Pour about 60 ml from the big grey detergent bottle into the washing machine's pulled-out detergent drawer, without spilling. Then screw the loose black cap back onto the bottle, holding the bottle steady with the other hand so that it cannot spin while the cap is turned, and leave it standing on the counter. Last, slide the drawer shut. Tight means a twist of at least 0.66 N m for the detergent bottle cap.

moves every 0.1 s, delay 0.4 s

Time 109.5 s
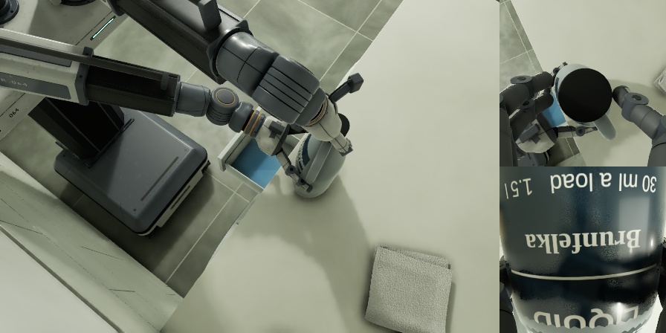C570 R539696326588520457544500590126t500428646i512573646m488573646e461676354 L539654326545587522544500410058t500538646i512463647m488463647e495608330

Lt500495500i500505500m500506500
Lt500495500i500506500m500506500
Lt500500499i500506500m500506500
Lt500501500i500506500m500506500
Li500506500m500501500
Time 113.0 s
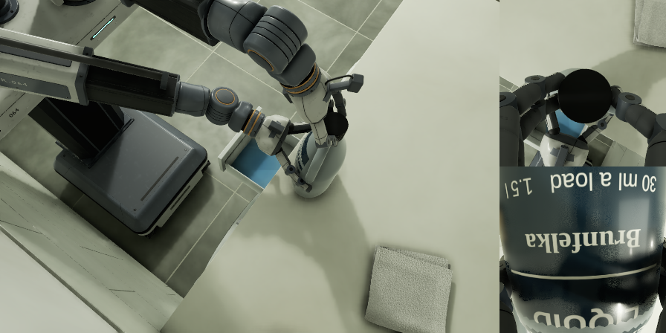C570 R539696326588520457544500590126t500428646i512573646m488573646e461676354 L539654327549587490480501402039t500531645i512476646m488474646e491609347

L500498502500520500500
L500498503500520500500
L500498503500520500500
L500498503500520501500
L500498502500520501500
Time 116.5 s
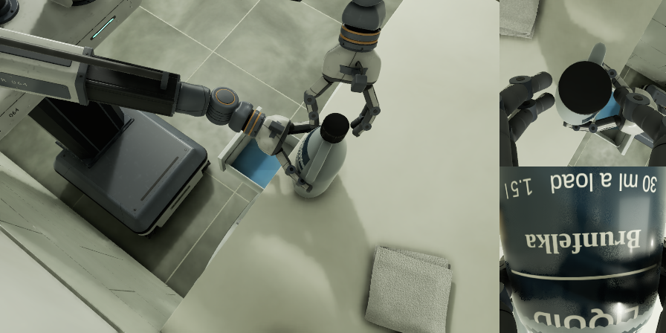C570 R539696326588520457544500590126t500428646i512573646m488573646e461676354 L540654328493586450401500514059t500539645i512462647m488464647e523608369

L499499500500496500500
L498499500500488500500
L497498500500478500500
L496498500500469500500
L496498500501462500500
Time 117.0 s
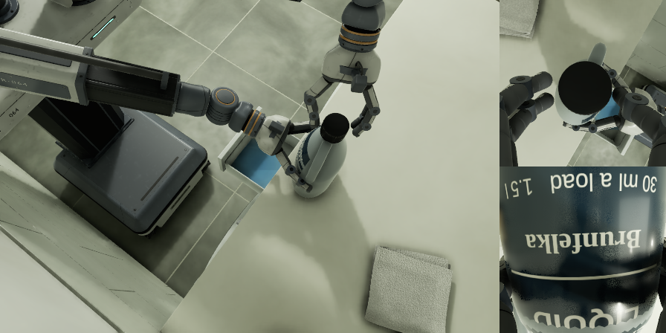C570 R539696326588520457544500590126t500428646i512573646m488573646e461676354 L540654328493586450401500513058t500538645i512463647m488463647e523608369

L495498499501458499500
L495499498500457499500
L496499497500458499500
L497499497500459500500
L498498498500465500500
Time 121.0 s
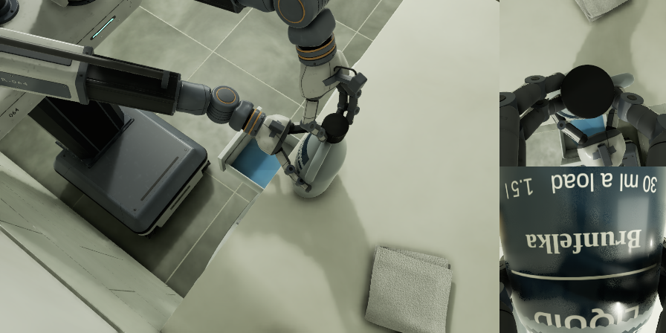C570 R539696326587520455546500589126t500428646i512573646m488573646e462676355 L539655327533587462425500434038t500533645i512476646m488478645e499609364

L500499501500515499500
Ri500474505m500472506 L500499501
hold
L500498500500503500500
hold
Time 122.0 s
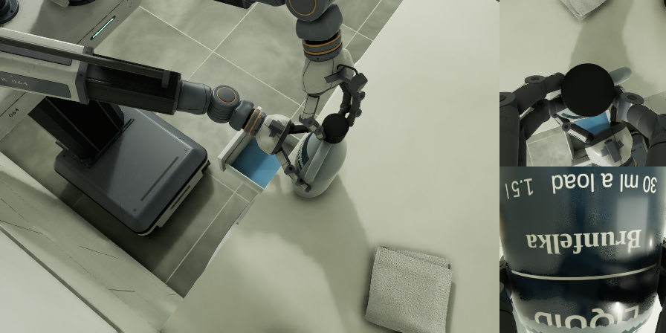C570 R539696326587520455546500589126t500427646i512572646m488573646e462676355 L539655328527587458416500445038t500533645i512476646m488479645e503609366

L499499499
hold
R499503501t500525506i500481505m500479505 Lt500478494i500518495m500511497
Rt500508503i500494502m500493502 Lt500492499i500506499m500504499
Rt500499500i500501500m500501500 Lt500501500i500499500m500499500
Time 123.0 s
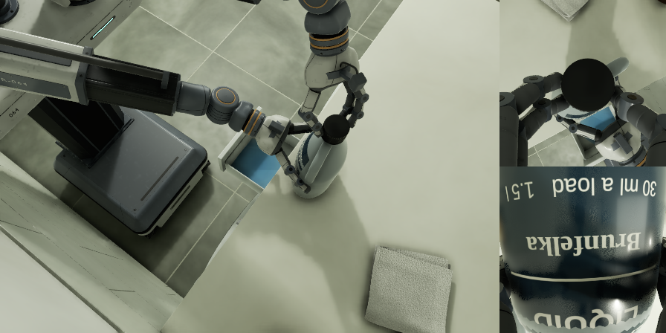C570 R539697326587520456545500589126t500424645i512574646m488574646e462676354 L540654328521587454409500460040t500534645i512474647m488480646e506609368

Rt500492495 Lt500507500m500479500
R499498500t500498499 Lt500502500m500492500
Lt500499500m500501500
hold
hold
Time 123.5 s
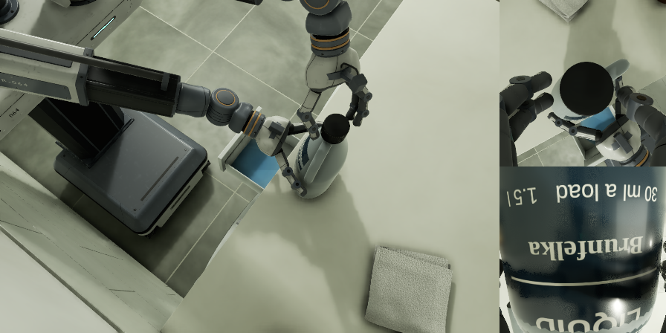C570 R539697326588521457544500590126t500413638i512584641m488584641e461677354 L540655328520587454408500460069t500545646i512460647m488458647e507609368

hold
hold
hold
hold
hold
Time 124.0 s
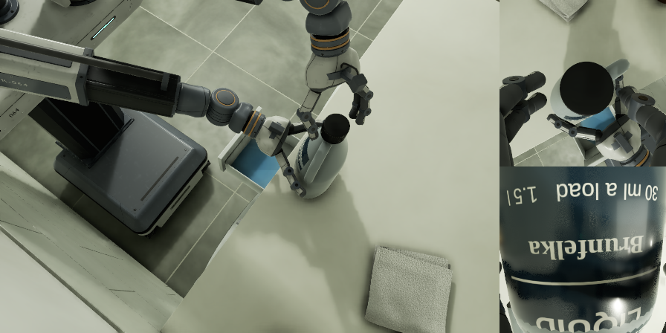C570 R539697326588521457544500590126t500413638i512586640m488586639e461677354 L540655328520587454408500460072t500545646i512456647m488456646e507609368

L499498500
L499496500
L499493500
L498488501
R497498501 L498483501
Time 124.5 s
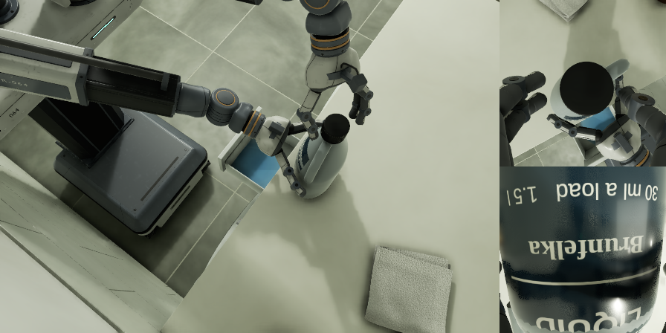C570 R539697326588521457544500590126t500413638i512586640m488586639e461677354 L540655328520587454408500460072t500545646i512456647m488456646e507609368

R493498503 L498479505500498501500
R488497506 L498477511500496501500
R481496510 L498480521501494501500
R475495513 L497485530502491501500
R468494516 L496491540502487501500
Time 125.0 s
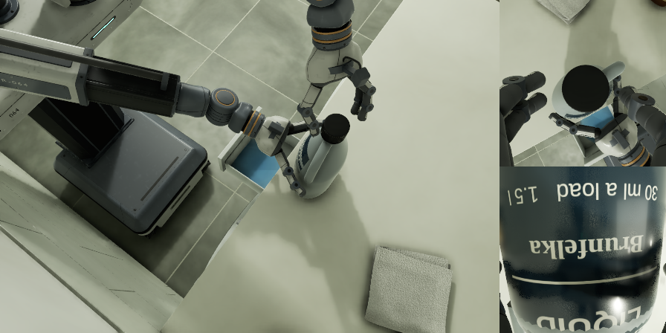C570 R539697326588521457544500590126t500413638i512586640m488586639e461677354 L540650328520587454408500460072t500545646i512456647m488456646e507606368

R464494517 L495493548502485501500
R461497519501500502500 L494495551503484502500
R461500521503501504500 L495496551503484502500
R462506521505502508500 L496496545503485502500
R465512521507503513500 L496497538502488501500
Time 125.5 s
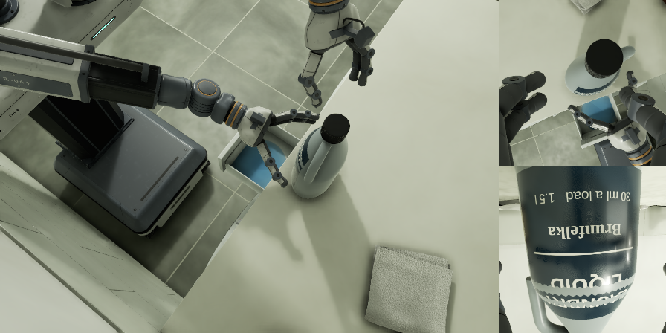C570 R527696332588521457544500590126t500413638i512586640m488586639e451675358 L539643342525588460416499446072t500545646i512456647m488456646e504598376

R468519520509504518500 L497498527502491501500
R471525521511504521500 L498498517502494501500
R472528523513504522500 L499498509
R472529525514505522500
R471529530514505522500
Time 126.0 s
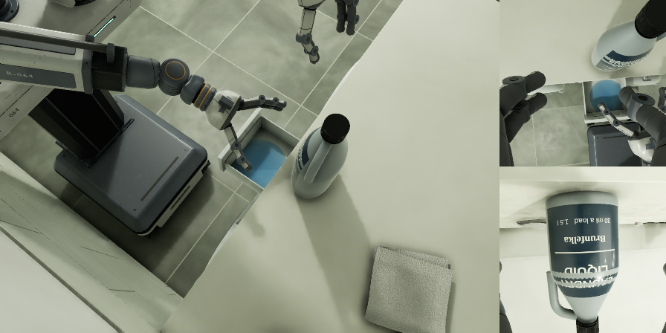C570 R508699342583536457547500588126t500413638i512586640m488586639e435670366 L537642365531590470432500427072t500545646i512456647m488456646e497597391

R471530533514505522500
R474531533513505521500
R477533529512504518500
R482536523510503514500
R487538516507503510500
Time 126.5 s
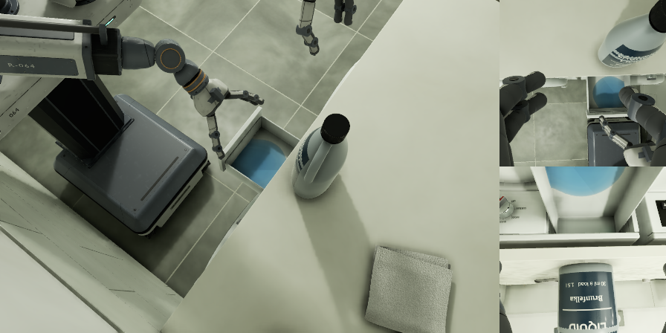C570 R493715355559572463554500584126t500413638i512586640m488586639e433665374 L537641368532591473434500424072t500545646i512456647m488456646e496596393

R493537509
R496532504502500502500
R498523501
R499515499
R499507500
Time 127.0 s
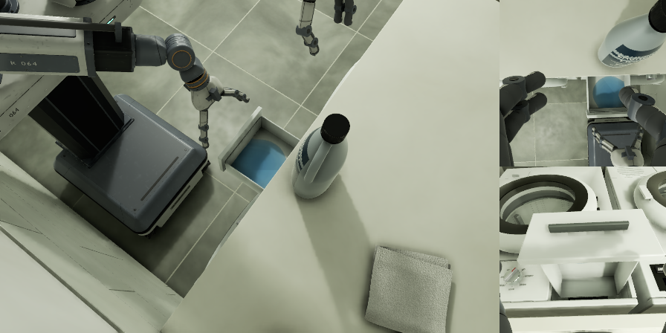C570 R483734368536589473559500581126t500413638i512586640m488586639e437670379 L537642368532591473434500425072t500545646i512456647m488456646e496596393

R499502500
hold
hold
hold
hold
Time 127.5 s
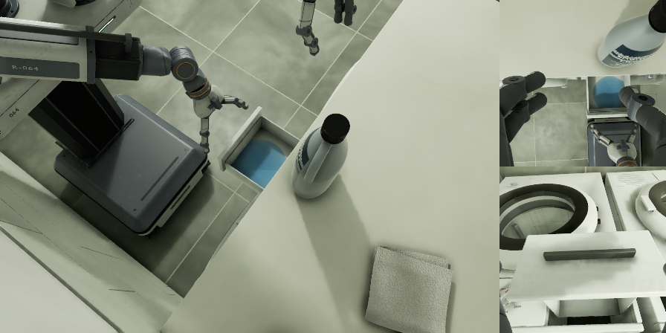C570 R483743368536590474558500581126t500413638i512586640m488586639e438679379 L537642368532591473434500425072t500545646i512456647m488456646e496596393

R500499499
hold
hold
hold
R502498498t500511507i500490506m500491506
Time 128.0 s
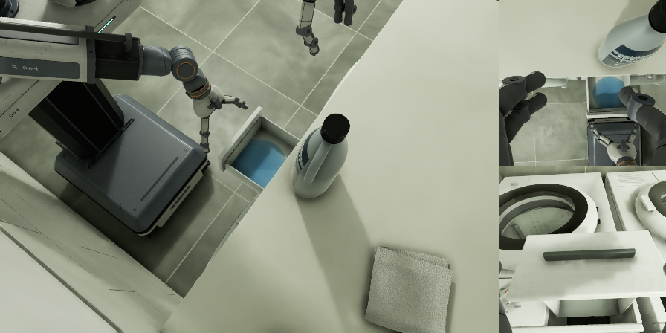C570 R483743368536590474558500581126t500413638i512586640m488586639e438679379 L537642368532591473434500425072t500545646i512456647m488456646e496596393

R505498496t500514507i500487507m500487507
R510499492t500514506i500487506m500487506
R513499489t500510502i500488503m500487503
R518499486499501499500t500505501i500489501m500490502
R521499485i500488500m500487500
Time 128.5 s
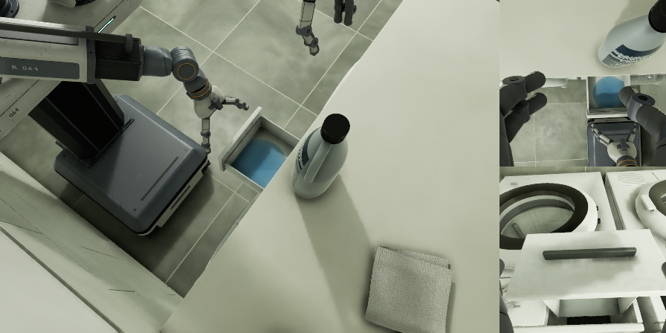C570 R484743368536590474558500581126t500417642i512582642m488583642e439679379 L537641368532591473434500425072t500545646i512456647m488456646e496596393

R523499482498500498500t500502500i500489500m500486501
R524499481498500497500t500507500i500489500m500487501
R525499480498501497500t500510500i500490500m500487501
R525499480498501497500t500510500i500495500m500494501
R526499481498500497500t500509499i500496500m500495500
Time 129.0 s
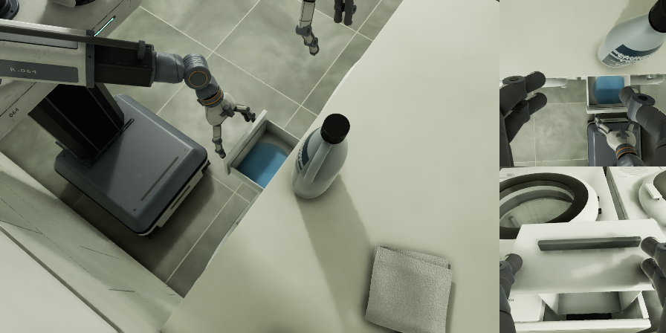C570 R492743362536589474559500581116t500430646i512562647m488565646e446679375 L537641368532591473434500425072t500545646i512456647m488456646e496596393

R525499481498500497500t500508499m500495500
R525499481498501497500t500506500
R524499481498501497500t500501500
R523499482498500497500t500502500
R521499484t500501500i500497500
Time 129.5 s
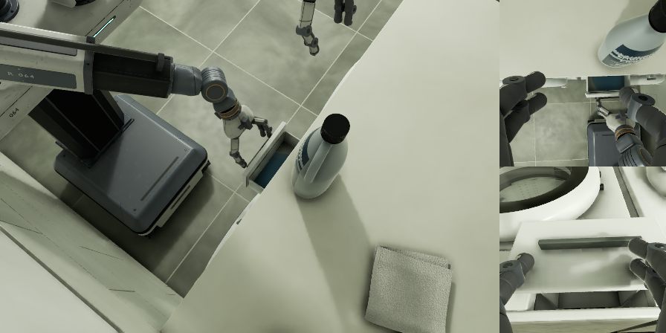C570 R505743352540587471558500581093t500444646i512552647m488555647e456681369 L537642368532591473434500425072t500545646i512456647m488456646e496596393

R516499487t500508500i500493500m500492500
R512499490500501499500t500514500i500488500m500486500
R509498492t500499500i500502500m500498500
R508498493t500495500i500506500
R506499495m500505500
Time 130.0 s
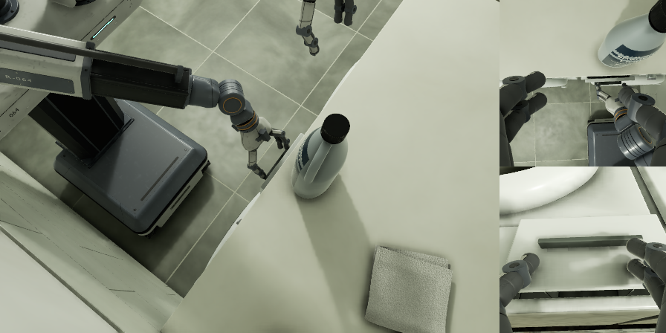C570 R517743343544584469558500581086t500448645i512549647m488553646e466683363 L537642368532591473434500425072t500545646i512456647m488456646e496596393

R504499497m500506501
hold
Rm500507501
R503499499m500507500
Rm500508500
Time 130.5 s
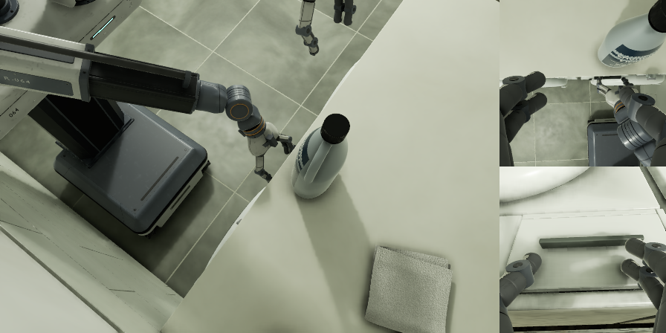C570 R521743340544584468558500581082t500449646i512549647m488547646e470684360 L537641368532591473434500425072t500545646i512456647m488456646e496596393

hold
Rm500509500
hold
R501498501t500492500i500507500m500518499
R498495502t500483500i500516500m500526498
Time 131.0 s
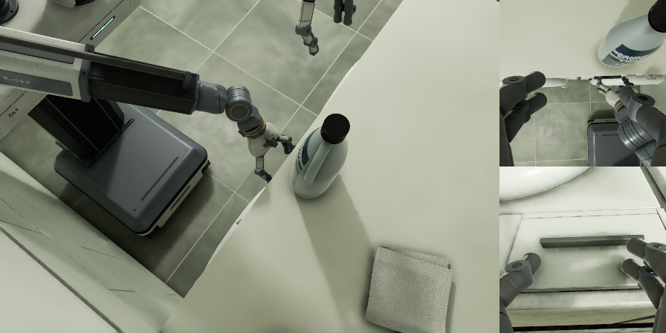C570 R521743340544584469558500582082t500449646i512550647m488547647e470684359 L537641368532591473434500425072t500545646i512456647m488456646e496596393

R492491505t500486500i500517500m500528496
R483487509t500490500m500514498
R475482513t500494500m500499501
R469478515m500492502
R469478515t500499500
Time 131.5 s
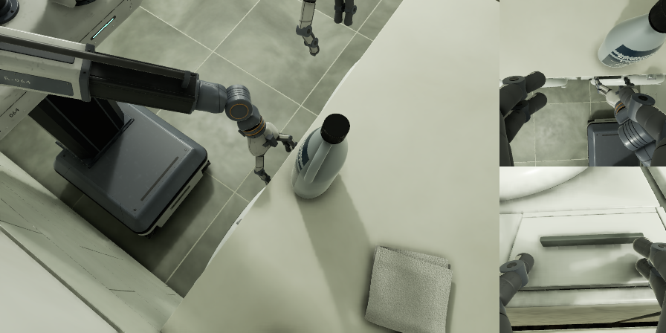C570 R521742340544584468558500581108t500438646i512560647m488567646e470683359 L537642368531591473434500425072t500545646i512456647m488456646e497596393

R472480513m500496501
R478484510
R485489507
R492493504
R496497502
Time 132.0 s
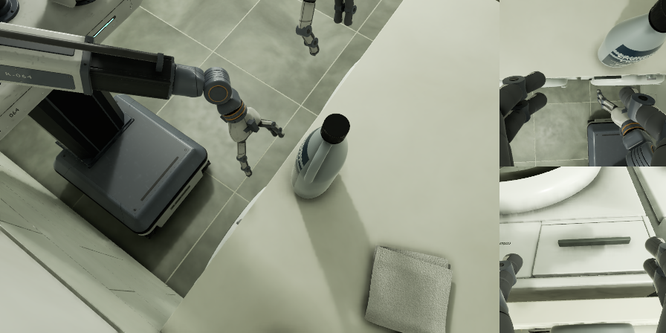C570 R508733347544584468559500581121t500430646i512568647m488569646e458675365 L537642368532591473434500425072t500545646i512456647m488456646e496596393

hold
hold
hold
hold
hold
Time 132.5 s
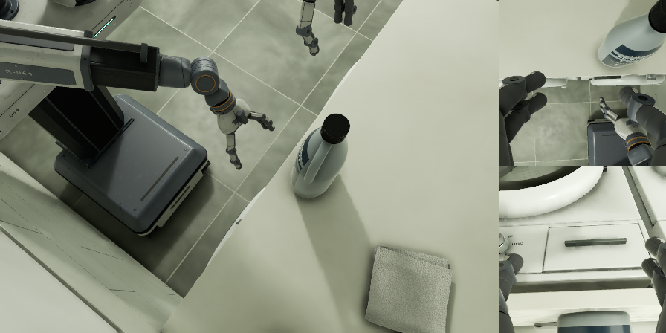C570 R502730349544584468559500581120t500431646i512568647m488568647e451671367 L537642368532591473434500425072t500545646i512456647m488456646e496596393

hold
hold
hold
hold
hold
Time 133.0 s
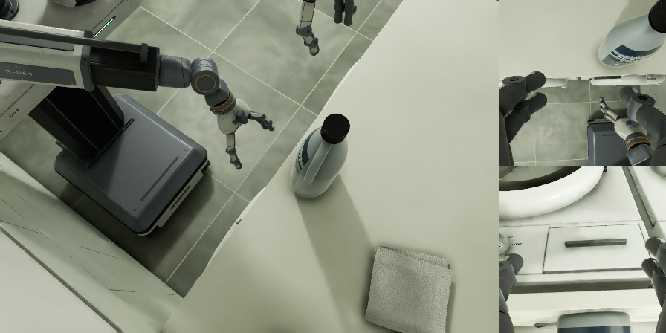C570 R502730349544584468559500581120t500431646i512568647m488568647e451671367 L537642368532591473434500425072t500545646i512456647m488456646e496596393

hold
hold
hold
hold
hold
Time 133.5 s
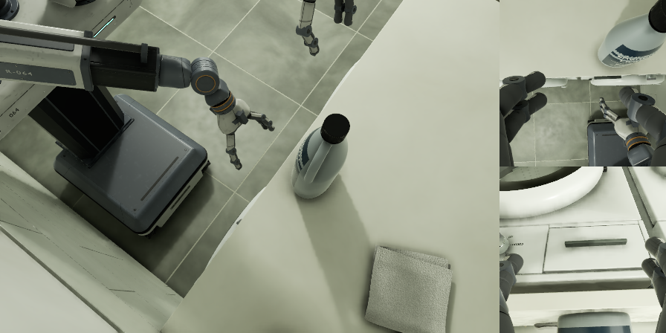C570 R502730349544584468559500581120t500431646i512568647m488568647e451671367 L537642368532591473434500425072t500545646i512456647m488456646e496596393

hold
hold
hold
hold
hold
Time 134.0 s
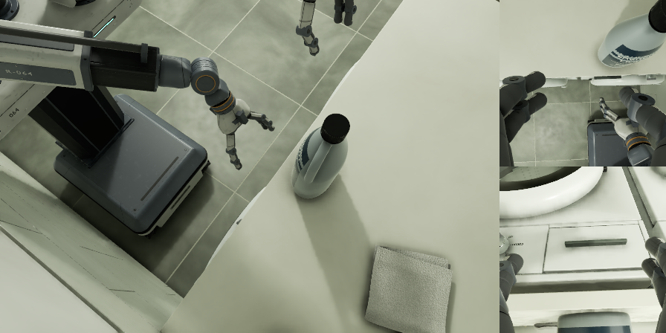C570 R502730349544584468559500581120t500431646i512568647m488568647e451671367 L537642368532591473434500425072t500545646i512456647m488456646e496596393

done
